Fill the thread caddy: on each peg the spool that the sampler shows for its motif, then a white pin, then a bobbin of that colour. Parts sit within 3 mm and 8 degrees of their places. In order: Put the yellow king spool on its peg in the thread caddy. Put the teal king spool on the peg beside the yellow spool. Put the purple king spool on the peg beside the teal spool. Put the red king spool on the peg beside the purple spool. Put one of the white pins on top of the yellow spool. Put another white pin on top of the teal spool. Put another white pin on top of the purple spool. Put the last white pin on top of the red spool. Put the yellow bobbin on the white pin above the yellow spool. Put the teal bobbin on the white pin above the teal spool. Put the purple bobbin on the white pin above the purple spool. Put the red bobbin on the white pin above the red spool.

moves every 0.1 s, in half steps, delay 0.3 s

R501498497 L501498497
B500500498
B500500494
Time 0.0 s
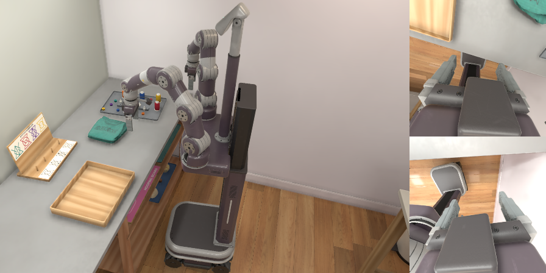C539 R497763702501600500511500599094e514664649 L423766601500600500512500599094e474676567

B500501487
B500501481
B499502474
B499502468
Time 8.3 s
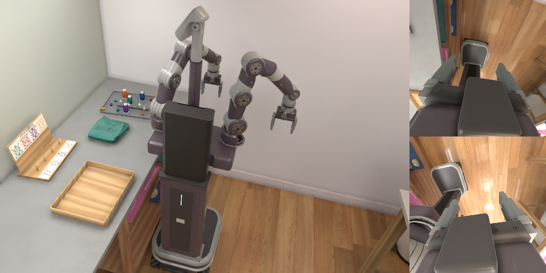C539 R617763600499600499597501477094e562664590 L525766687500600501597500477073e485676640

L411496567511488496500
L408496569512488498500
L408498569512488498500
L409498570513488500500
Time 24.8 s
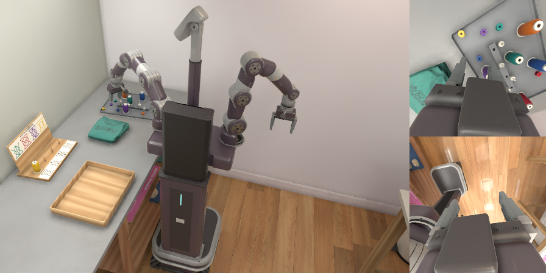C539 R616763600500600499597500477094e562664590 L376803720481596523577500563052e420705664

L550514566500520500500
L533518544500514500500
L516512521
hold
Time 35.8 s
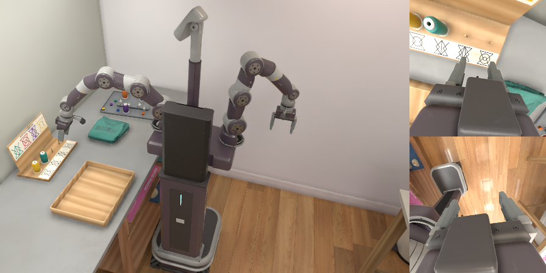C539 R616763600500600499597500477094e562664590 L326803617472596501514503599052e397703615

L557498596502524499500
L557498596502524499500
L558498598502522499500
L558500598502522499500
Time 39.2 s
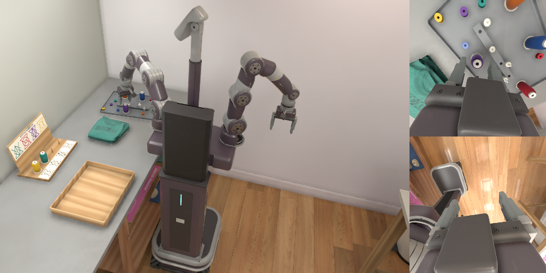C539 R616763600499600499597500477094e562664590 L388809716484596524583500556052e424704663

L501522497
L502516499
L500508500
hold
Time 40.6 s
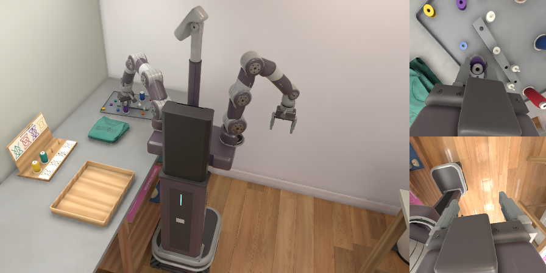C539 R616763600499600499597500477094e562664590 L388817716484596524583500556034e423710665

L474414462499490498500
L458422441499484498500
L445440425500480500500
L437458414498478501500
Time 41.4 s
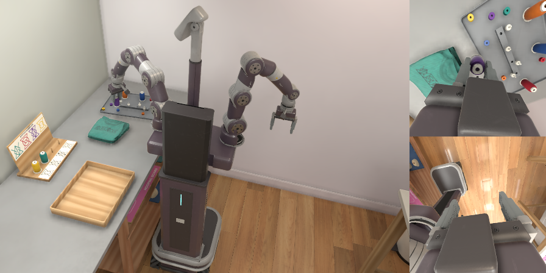C539 R616763600499600499597500477094e562664590 L374794697481596521572500570034e421692648

L433498407496474502500
L432498405498476501500
L432498405498476501500
L433500407498474501500
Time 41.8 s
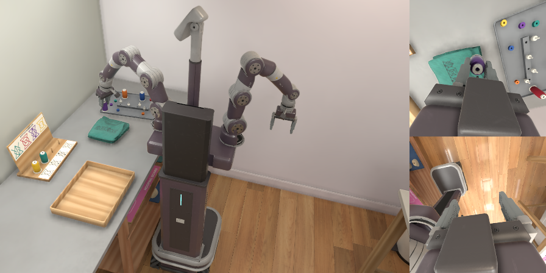C539 R616763600499600499597500477094e562664590 L360793678477596516558500581034e415691639

L433500407498474501500
L435500406499476503500
L434498404499476503500
L433498407498476501500
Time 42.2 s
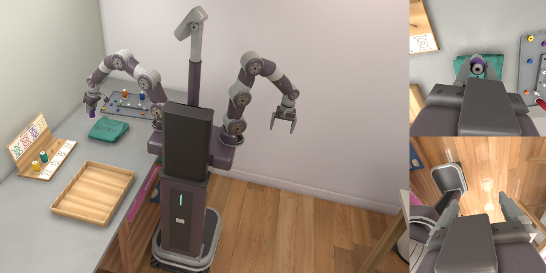C539 R616763600499600499597500477094e562664590 L346793658475596511543500590034e408693630

L435500406498476501500
L435500406498476501500
L433502407499476503500
L433506407499476503500
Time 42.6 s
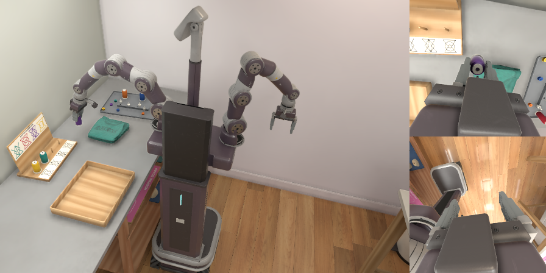C539 R616763600499600499597500477094e562664590 L333792640473596507528501596034e403696624

L436510407501476502500
L438520411501476502500
L442530418499478503500
L458538441498484501500
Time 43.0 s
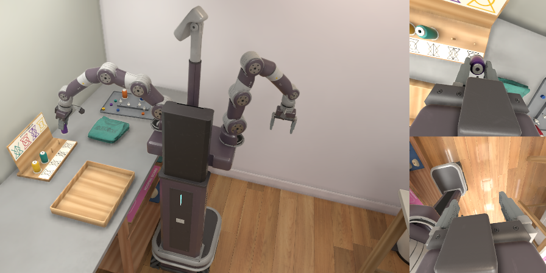C539 R616763600499600499597500477094e562664590 L317794618472596502509500600034e393707613

L477536467498492501500
L492522486499496503500
hold
L503498501
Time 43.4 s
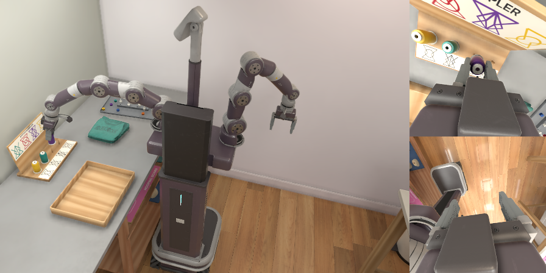C539 R616763600499600500597500477094e562664590 L307801603473596499496500600034e386720607

hold
hold
hold
hold
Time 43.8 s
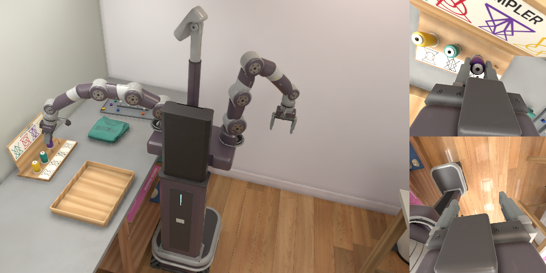C539 R616763600499600499597500477094e562664590 L306802602471596498495500600034e386720606

hold
hold
L504496503
hold
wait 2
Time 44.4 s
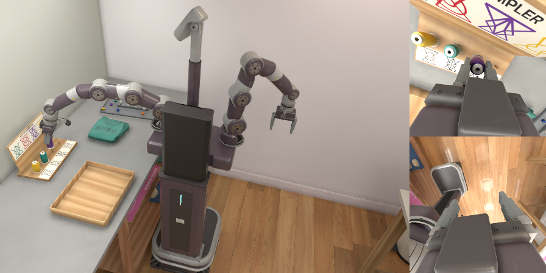C539 R616763600500600499597500477094e562664590 L306802602471596498495500600034e386720606

L503504501
L503512501
L503514501
L503512501
L503516501
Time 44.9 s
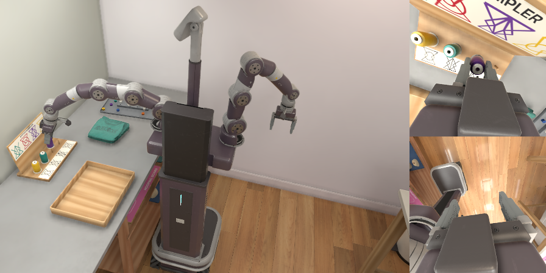C539 R616763600500600499597500477094e562664590 L306803602472596498495500600034e386721607

L503520501
L503524501
L503524501
L503520501
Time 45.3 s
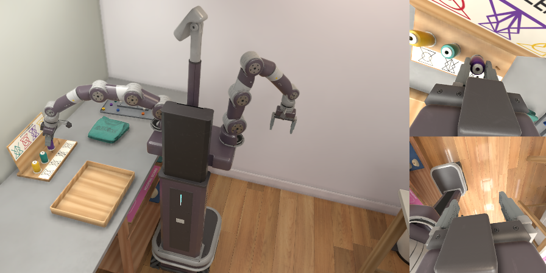C539 R616763600500600499597500477094e562664590 L306807602472596498495500600034e385723607

L503516501
L503510501
L503504501
hold
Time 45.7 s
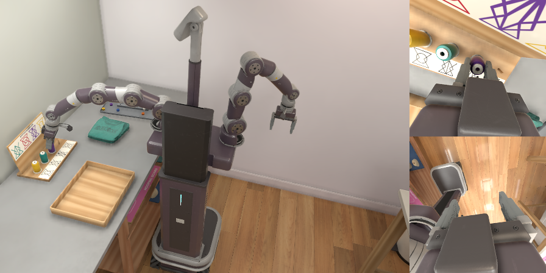C539 R616763600500600499597500477094e562664590 L306813602472596498495500600034e384727607

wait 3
L503500501
hold
hold
L503500501500500500514
hold
hold
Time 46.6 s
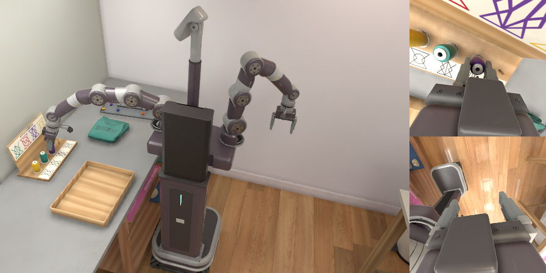C539 R616763600500600499597500477094e562664590 L306814602471596498495500600034e384727607

hold
hold
hold
hold
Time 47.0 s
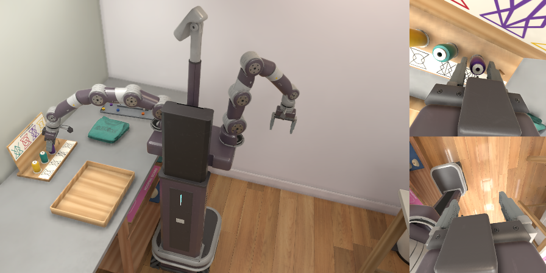C539 R616763600500600499597500477094e562664590 L306814602471596498495500600048e384727607

L501474502
L506450506500502500500
L519442531499510498500
L535452560499518498500
L545470582497526499500
L554490594496528497500
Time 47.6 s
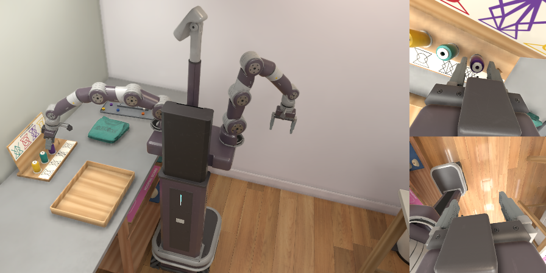C539 R616763600500600499597500477094e562664590 L307809603471596499495500600048e385724607

L555498597496528497500
L557500596499528498504
L559498595499528498500
L559498595499528498500
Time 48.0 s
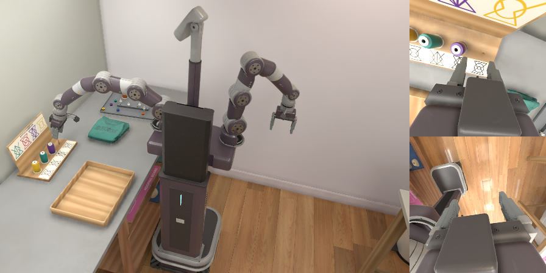C539 R616763600500600499597500477094e562664590 L315803619472596501512502599048e390712614

L561498594499526498500
L562500593501524497500
L564500593501524497500
Re499500498 L566500592501524497500e525480546
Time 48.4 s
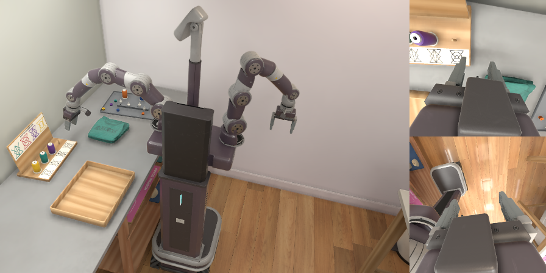C539 R616763600500600499597500477094e562664590 L329803642474596506534504594052e398705627

L567498589501524497500
L570498587501524497500
L574500585501522497500
L575500582501522497500
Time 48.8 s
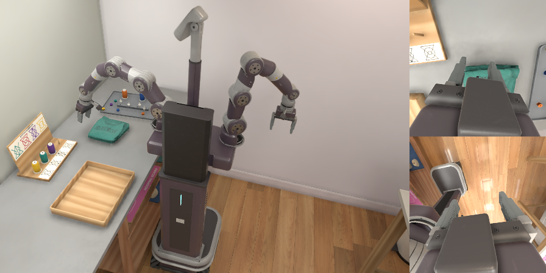C539 R616763600500600499597500477094e562664590 L342803661476597510550504587052e403700636

L576498581502522499500
L580498579502522499500
L584500575501522497500
L583500573501522497500
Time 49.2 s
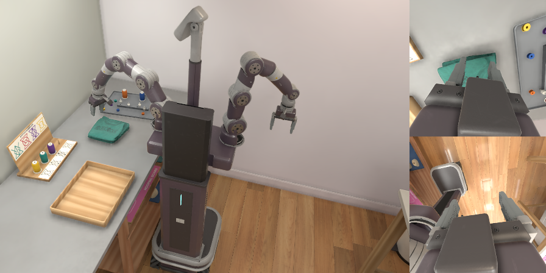C539 R616763600500600499597500477094e562664590 L355803677479597513562503578052e409699643

L586500569501520497500
L588498568501520497500
L590498565501522497500
L593500561501522497500
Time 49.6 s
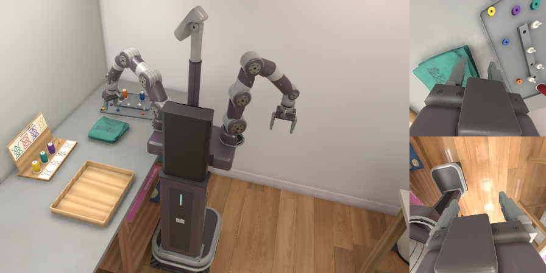C539 R616763600500600499597500477094e562664590 L372803693482597516574503568052e417697651

L596500559503522496500
L599500555501522497500
L600500550501524497500
L601500547500524496500
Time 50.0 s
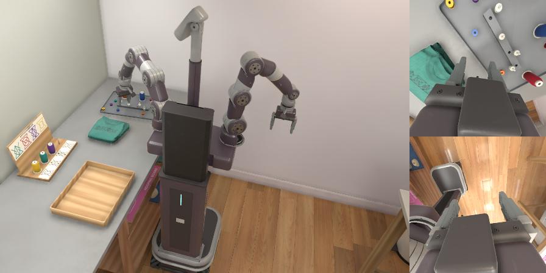C539 R616763600500600499597500477094e562664590 L391803707485597518583502555052e427696658

L601498543500524496500
L602500540499526498500
L604504536499526498500
L599508530499524498500
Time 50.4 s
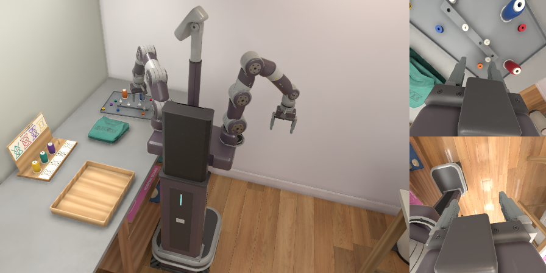C539 R616763600500600499597500477094e562664590 L415803720491597520592500539052e440696665

L573518521501520497500
L543524513502512499500
L521518505500506500500
hold
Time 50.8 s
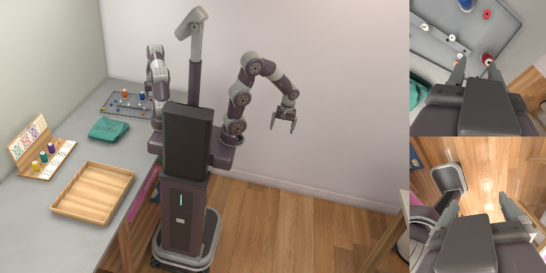C539 R617763600499600499597500477094e562664590 L434804726495598521597500523052e447697669

hold
hold
hold
hold
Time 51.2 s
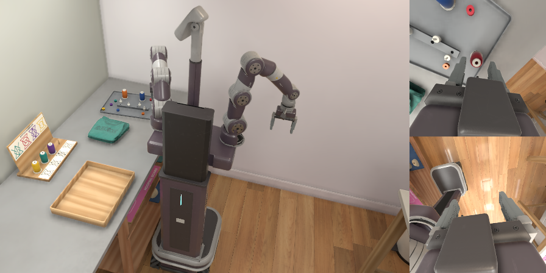C539 R617763600499600499597500477094e562664590 L440808728496598521598500518052e450699671

L496500497
hold
hold
hold
L499508498
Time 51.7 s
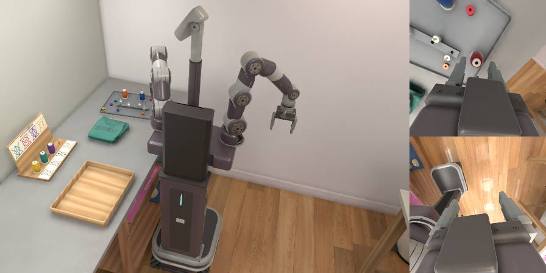C539 R617763600499600499597500477094e562664590 L440808728496598521598500518052e450700671

L499520498
L499530498
L500532500502500499500
L500528500
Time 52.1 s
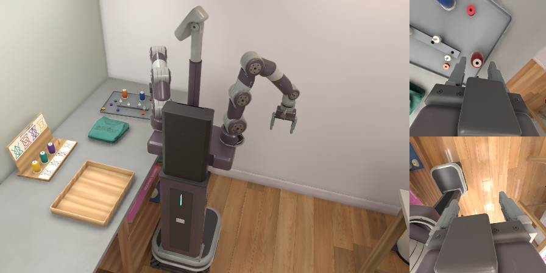C539 R617763600499600499597500477094e562664590 L439809728496598521598500518052e450701672

L501522497
L501514497
L501508497
hold
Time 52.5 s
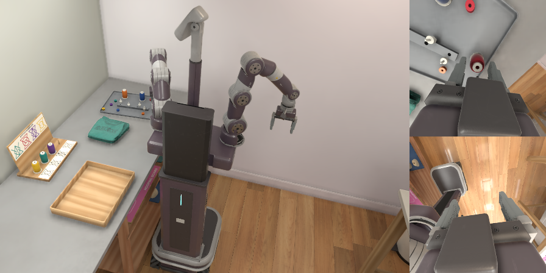C539 R617763600499600499597500477094e562664590 L439816728496598521598500518052e449705674

hold
L499498498500500500479
hold
hold
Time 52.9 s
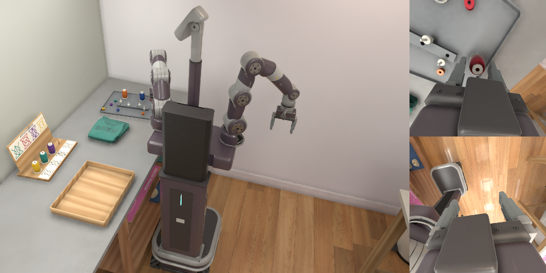C539 R617763600499600499597500477094e562664590 L440818728496598521598500518052e449706675

hold
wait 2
L499474498500500500504
L495448496
L482424487500496500500
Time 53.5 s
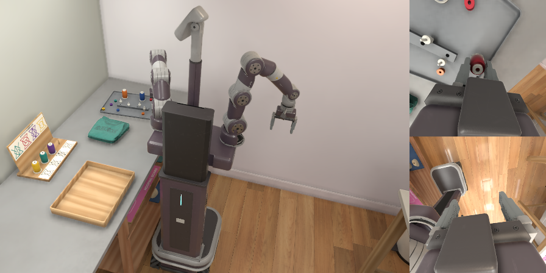C539 R617763600499600499597500477094e562664590 L440818728496598521598500518034e449706675

L465414478500490500500
L444422464500484500500
L425440454498480501500
L414458447498476501500
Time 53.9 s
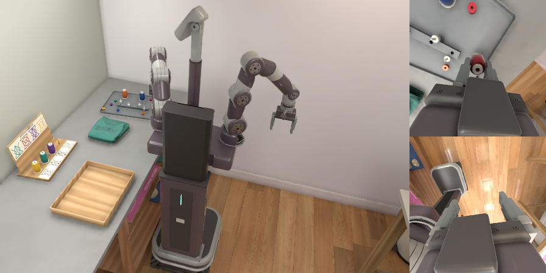C539 R617763600499600499597500477094e562664590 L437806726496598522598500520034e448696668

L409472442498474501500
L407484439498474501500
L406492437498476501500
L408496436498476501500
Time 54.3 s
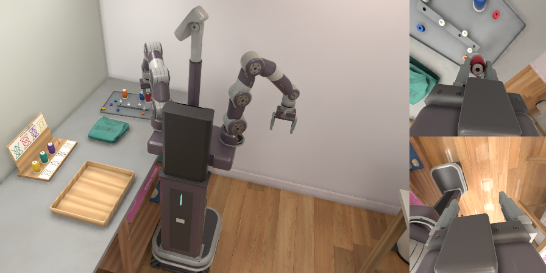C539 R617763600499600499597500477094e562664590 L423795718493598521595500532034e443690660

L408498436498474501500
L410500435499474503500
L411500433497476504500
L412498430497476504500
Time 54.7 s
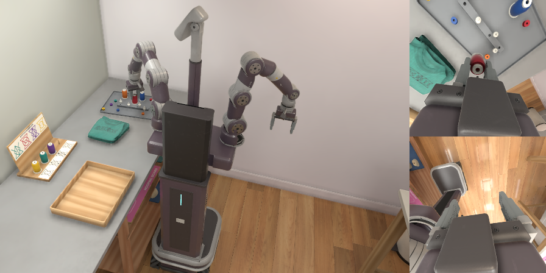C539 R616763600499600499597500477094e562664590 L402793704490598519586499551034e433687652

L412498430498476501500
L413500429498476501500
L415500428498476501500
L417500427499476503500
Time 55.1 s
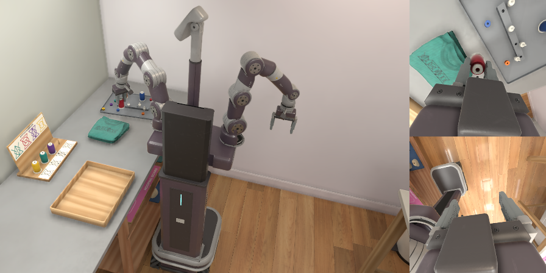C539 R616763600499600499597500477094e562664590 L382793690485598516576501565034e424688645

L419500426499474503500
L418498424498474501500
L418498424498476501500
L419500423498476501500
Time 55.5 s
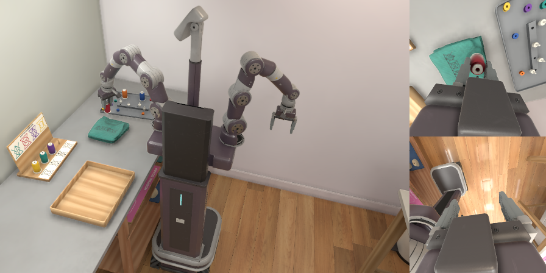C539 R616763600499600499597500477094e562664590 L367793676483598513565501576034e417689640

L421500422499474503500
L421498422499474503500
L421498422499474503500
L423500421500474500500
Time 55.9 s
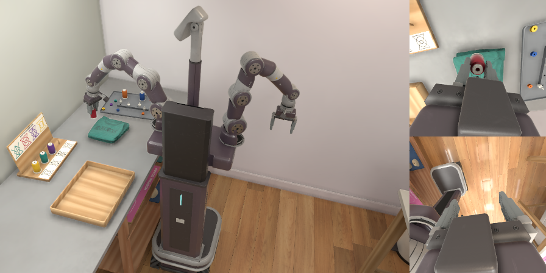C539 R616763600499600499597500477094e562664590 L347793659481598509549501587034e407694632

L423502421500474500500
L423508421501474502500
L425512420501474502500
L427520426501474502500
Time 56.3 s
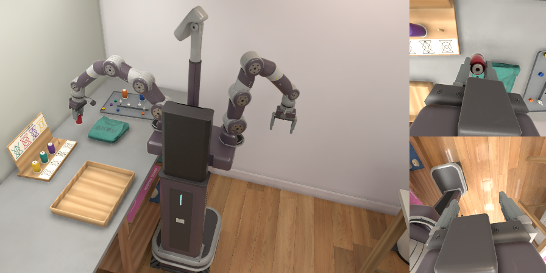C539 R616763600499600499597500477094e562664590 L331793642480598506532501595034e398701624

L433530432499476503500
L454538452499482503500
L476536472501490502500
L492522489
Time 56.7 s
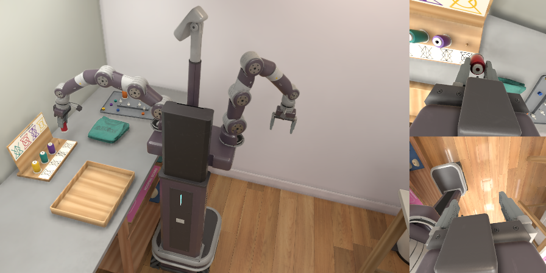C539 R616763600499600500597500477094e562664590 L316796628480598503516500599034e390710619

hold
hold
hold
hold
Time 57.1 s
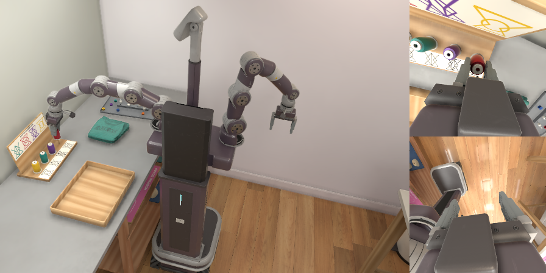C539 R616763600500600499597500477094e562664590 L309803621479598502507500600034e386721615

hold
hold
L504496503
hold
hold
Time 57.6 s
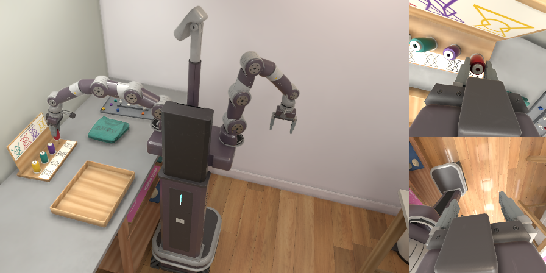C539 R616763600500600499597500477094e562664590 L309803621479598502507500600034e386721615

hold
L501506502
L503512501
L503512501
L503510501
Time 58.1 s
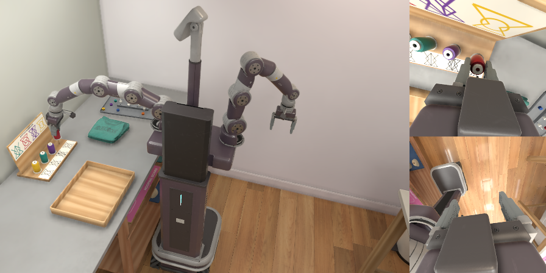C539 R616763600500600499597500477094e562664590 L310803621479598502507500600034e386721615

L503516501
L503522501
L501524502
L501524502
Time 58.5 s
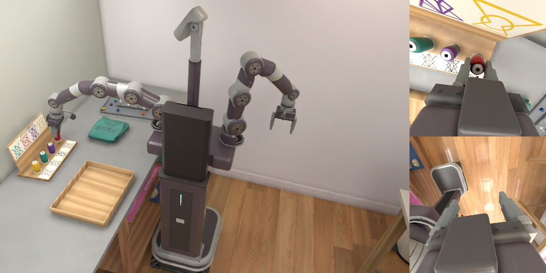C539 R616763600500600499597500477094e562664590 L310806621479598502507500600034e385722616

L502520499
L502516499
L503510501
L503504501
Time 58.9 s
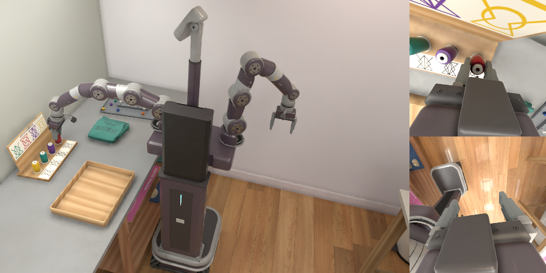C539 R616763600500600499597500477094e562664590 L310812621479598502507500600034e384727616

L503500501
hold
hold
L503500501500500500514
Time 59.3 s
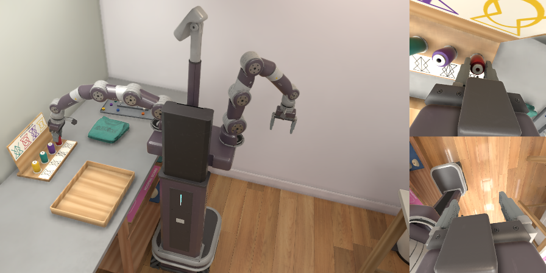C539 R616763600499600499597500477094e562664590 L310814621479598502507500600034e384728616

hold
hold
hold
hold
hold
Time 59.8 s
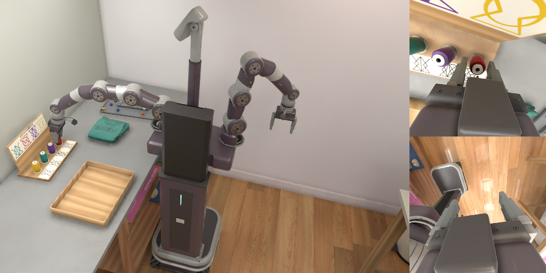C539 R616763600500600499597500477094e562664590 L310814621479598502507500600048e384728616

hold
L500472500
L504446507
L522442536499508503500
L542454568499516503500
L552472590499520503500
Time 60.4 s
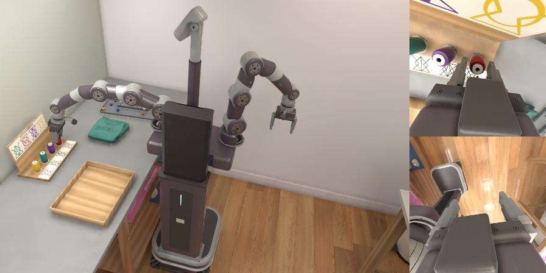C539 R616763600500600499597500477094e562665590 L310813621479598502507500600048e384727616

L556488599500520504500
L557498601502522504500
L557498601502522504486
L557498601502522504500
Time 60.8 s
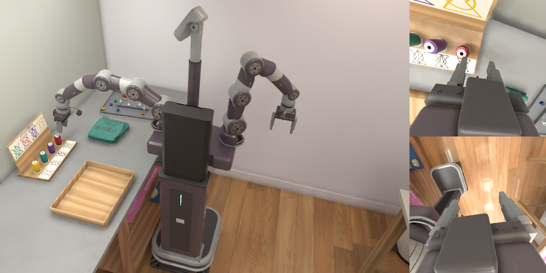C539 R616763600500600499597500477094e562664590 L316803633477597504516500599048e390714622

L557498601502524504500
L558498603504524503500
L558498603504524503500
L557498601505524504500
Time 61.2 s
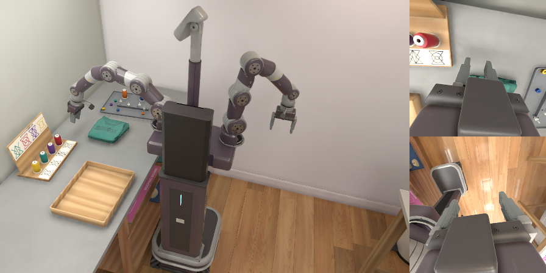C539 R616763600500600499597500477094e562664590 L330803658474596509534501594034e398707635

L557498601505522504500
L557498601504522503500
L557496601504524503500
L557496601505524504500
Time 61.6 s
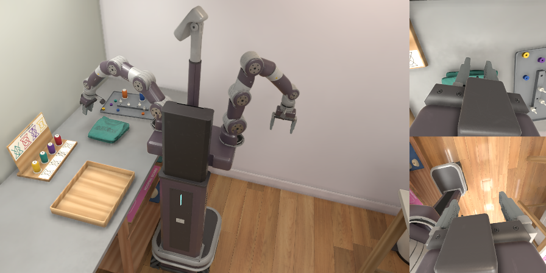C539 R616763600500600499597500477094e562664590 L342803680473595515550500587034e405705645

L558498603505524504500
L558498603504524503500
L557498601504524503500
L557498601505524502500
